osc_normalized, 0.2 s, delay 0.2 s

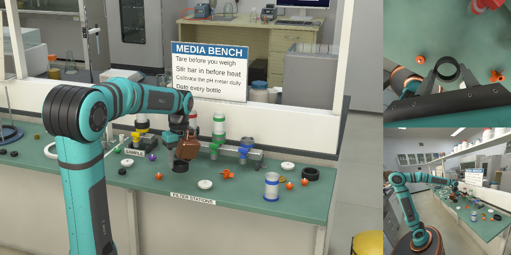R 569 -38 63, 0 0 -100, 72 -69 0, 59. Camera -781 -561 796, 87 31 -38, 33 -94 -1

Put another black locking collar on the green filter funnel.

[0.171, -0.081, 0.264, -0.001, 0.001, 0.308, 0.11]
